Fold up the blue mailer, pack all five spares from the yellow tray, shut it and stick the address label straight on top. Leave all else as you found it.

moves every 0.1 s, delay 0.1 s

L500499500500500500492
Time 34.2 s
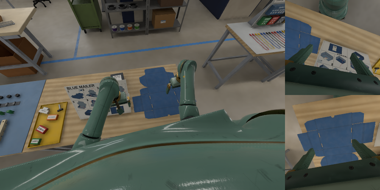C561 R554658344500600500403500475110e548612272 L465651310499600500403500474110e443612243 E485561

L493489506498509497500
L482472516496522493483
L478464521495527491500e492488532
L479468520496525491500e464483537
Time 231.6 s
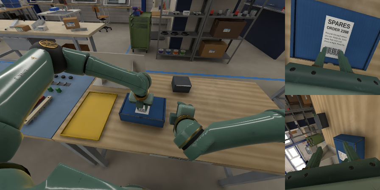C547 R539601320516557580489582444060e601555276 L498622342504598517598500480043e431541324 E517546

L455472502500500500509
L449476503
L447478503499500501508
L447479503
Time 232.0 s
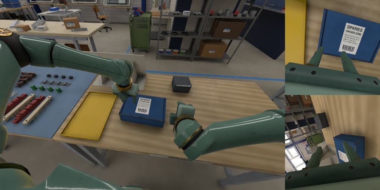C546 R539601320516557580489582444060e601555276 L479610343504598517598500480060e413533319 E517546

L451480503
L470488501500500500500
L490496500
hold
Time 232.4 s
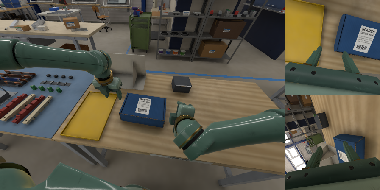C546 R539600320516557580489582444060e601555276 L463604344504598517598499480060e396531310 E517546

hold
L499499499
R499496499e501505497 L499495499
R500489499e503508492 L499489500e499498498
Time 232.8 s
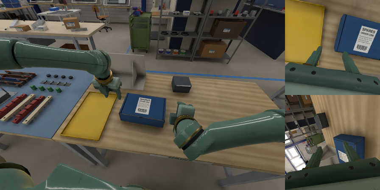C546 R539601320516557580489582444060e601555276 L463604344504598517598500480060e395531309 E517546

R501482499e503506488 L500482500e498496498
R500477499501500499500e502502487 L500477499e498492497
R500473499e500498487 L500473499e499487497
R500475500e500495488 L500475499e499485497
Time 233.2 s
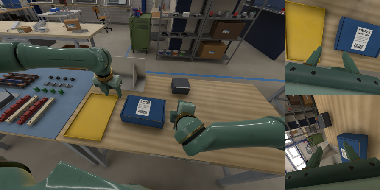C546 R539599322516557581489582444060e603564274 L463602346504598517598500480060e395536310 E517546

R500477500e500492490 L500477499e500484498
R500479500e499492491 L500479500e500485498
R500479500e499492491 L500480500e500485498
R500480499e499491491 L500480500e501485498
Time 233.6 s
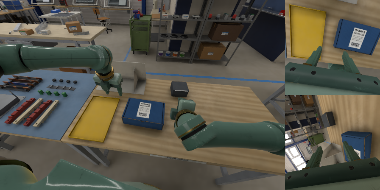C546 R540598324516557581489582444060e603571271 L463601348504598517598500480060e395539311 E517546

R500480499e498491491 L500479499e501485498
R500480500e498493490 L501479499e500485498
R500479500e497495490 L501479500e501485499
R500480499e496496490 L500481500e501486499
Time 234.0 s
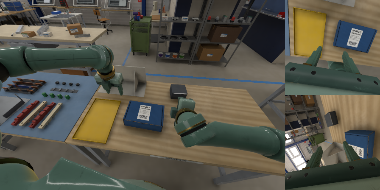C546 R540599326516557581489582444060e602577269 L464602350503598517598500480060e396542312 E517546

R500483499e495499488 L500483500e500488498
R500487500500500500500e494501486 L500487500e500491499
R500493500e494508487 L500493499e500498499
Re495510492
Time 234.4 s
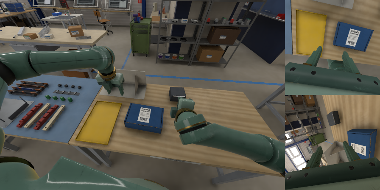C546 R541600327516557581489582444060e601584265 L464603351504598517598500480060e397544313 E517546

hold
hold
L500499500
hold
B501498500
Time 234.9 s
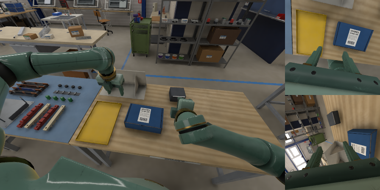C546 R541601327516557581489582444060e599587263 L464604351503598517598500480060e397545312 E517546

B505494502
B509489503
B513483504
B518477506
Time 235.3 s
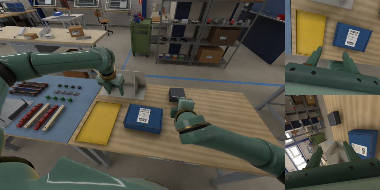C546 R541601327516557581489582444060e600587263 L465604351504598517598500480060e397545313 E517546

B521473508
R502500500 B523470508
B526468508
B528466509
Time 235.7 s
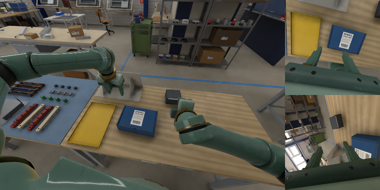C546 R541601327516557581489582444060e600587263 L465604351504598517598500480060e397545313 E517546

B528464510
B528464510
B527465509
B526467508
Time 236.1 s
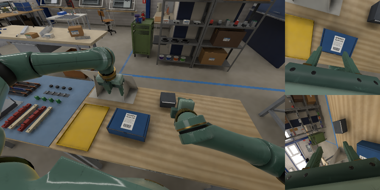C546 R541601327516557581489582444060e599587262 L464604351503598517598500480060e396545312 E517546

B524471508
B521474507
B517478506
B513483505
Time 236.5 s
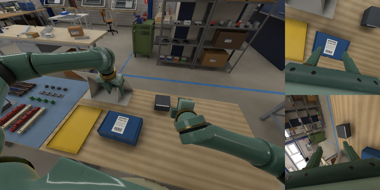C547 R541601327516557581489582444060e599587262 L464604351503598517598500480060e396545312 E517546

B509488503
B505494501
hold
hold
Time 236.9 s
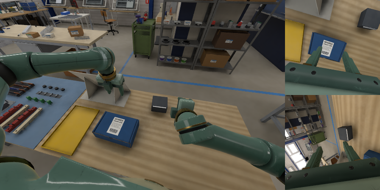C546 R541601327516557581489582444060e599587263 L464604351503598517598500480060e396545312 E517546

hold
hold
hold
hold
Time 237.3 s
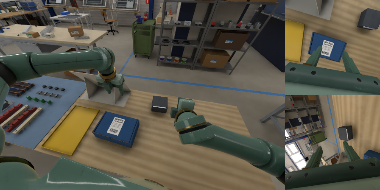C546 R541601327516557581489582444060e600587263 L465604351504598517598500480060e397545313 E517546

hold
R524500491 L481519498497484496508
R550501484 L463539496493468492516
R559501482 L457546495492462490500
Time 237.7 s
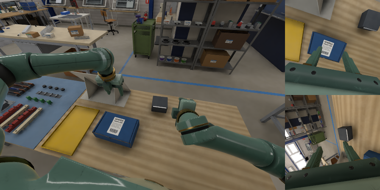C547 R545601325516557581489582444060e604586260 L461607351504599516599497490068e395547310 E517546

R560501484e550468452 L457546495492461491508
R559503487e543465449 L457546496492462491500
R559504489e535465446 L457546497492462491508
R559503485e528463443 L457545497492462491500
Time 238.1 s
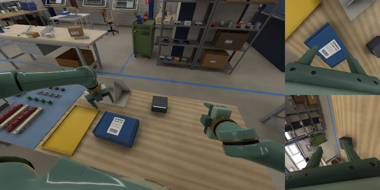C546 R571602319516557581489582444060e625573239 L443628349512599507587486548084e384552300 E517546

R557501480 L458545497493462490508
R555498474 L458545497493462490500
R550496473 L460544497493465492500
R530496482 L478539498496479495500
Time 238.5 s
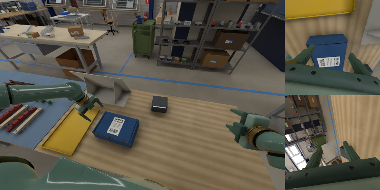C546 R593603312516557581489582444060e635557213 L426646348522597506550484585100e379556293 E517546

L498534499499493498500
L507532499
L509532498
L510530497e515516510
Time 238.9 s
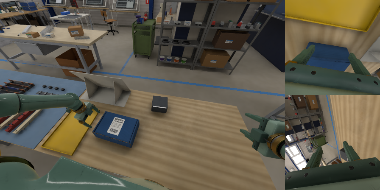C546 R604602306516557581489582444060e635551204 L419664347527596506524487596100e382564294 E517546

L511527496
L507516498
L502505499
hold
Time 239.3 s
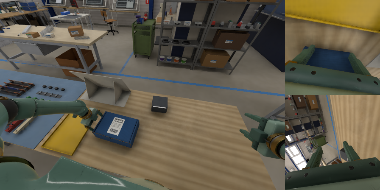C546 R604602306516557581489582444060e635551205 L423676347527596507525486596100e388570298 E517546

hold
hold
hold
L505499498
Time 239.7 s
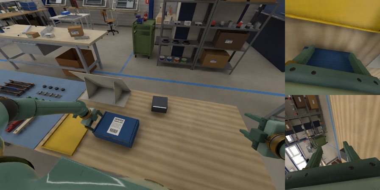C546 R604602306516557581489582444060e635551205 L423676346527596507525486596100e388570298 E517546

L509499497
L513499496
L517499496
L523500495500499500500
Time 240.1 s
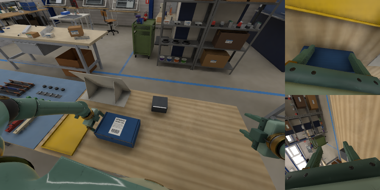C546 R604602306516557581489582444060e635551205 L428676345527596507525486596100e388570298 E517546

L530500493
L537499490
L542499489
L544499489
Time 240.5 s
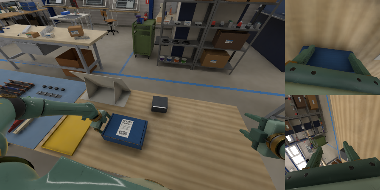C546 R604602306516557581489582444060e635551205 L441676342526596507524486596100e391571301 E517546

L544500489500499500500
L544500489e519507512
L544500489
L544499489
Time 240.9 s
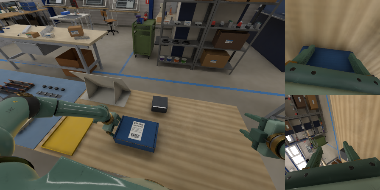C546 R604602306516557581489582444060e635551205 L460676337526596507523486596100e398574305 E517546

L543499489
L543499489
L544499489500499500500
L544500489
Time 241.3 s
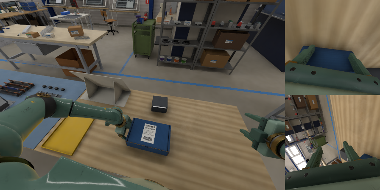C546 R604602306516557581489582444060e635551205 L479675333526596507523486596100e409579309 E517546

L543500490
L543499489500499499500
L543499489
L543500489e535508504
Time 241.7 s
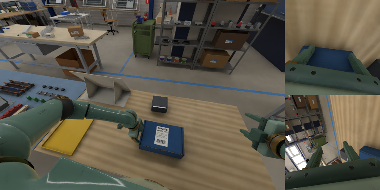C546 R604602306516557581489582444060e635551205 L498675328527596508521486597100e422584311 E517546

L543500489500500500500
L543499489
L543499489
L542499489500499500500
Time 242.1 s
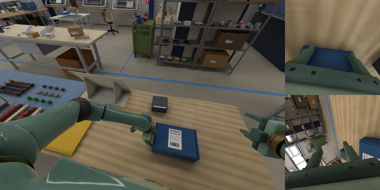C546 R604602306516557581489582444060e635551204 L517675323526596508521487597100e438588312 E517546

L543499489
L543500489
L543499490
L538499491
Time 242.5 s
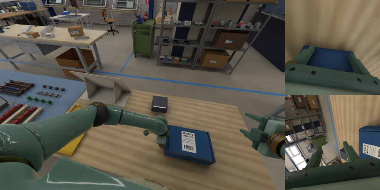C546 R604602306516557581489582444060e635551204 L536676319526596508520487597100e455590309 E517546

L532499492
L525499494501499499500
L518499495
L509499497
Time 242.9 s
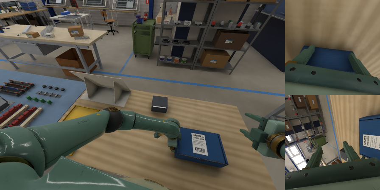C546 R604602306516557581489582444060e635551205 L549675316526596508519486597100e469591303 E517546

L503499499
hold
hold
L484480504e479489519
L469459507
